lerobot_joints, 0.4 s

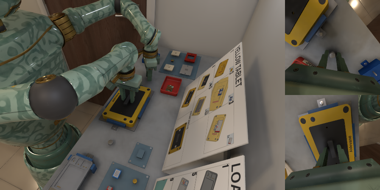R joints 114 -13 -103 79 -103 92 -26, 425 139 42, -1 0 -100, -100 6 1, 30. L joints 119 66 -115 114 121 -93 100, 459 332 19, -1 -2 -100, -44 90 -1, 26. Torso joints 237. Camera 646 -330 565, -23 68 -70, 95 31 -1
{"right_j1.pos": 113.8, "right_j2.pos": -13.0, "right_j3.pos": -103.0, "right_j4.pos": 78.5, "right_j5.pos": -102.8, "right_j6.pos": 92.1, "right_j7.pos": -25.7, "right_grip.pos": 27, "left_j1.pos": 119.1, "left_j2.pos": 66.5, "left_j3.pos": -115.4, "left_j4.pos": 114.0, "left_j5.pos": 121.1, "left_j6.pos": -93.2, "left_j7.pos": 99.7, "left_grip.pos": 23, "t1.pos": 236.5}

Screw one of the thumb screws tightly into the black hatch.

{"right_j1.pos": 115.2, "right_j2.pos": -12.4, "right_j3.pos": -102.3, "right_j4.pos": 79.0, "right_j5.pos": -102.1, "right_j6.pos": 93.0, "right_j7.pos": -26.9, "right_grip.pos": 31, "left_j1.pos": 120.8, "left_j2.pos": 66.6, "left_j3.pos": -115.3, "left_j4.pos": 114.3, "left_j5.pos": 122.9, "left_j6.pos": -94.9, "left_j7.pos": 102.1, "left_grip.pos": 8, "t1.pos": 236.6}
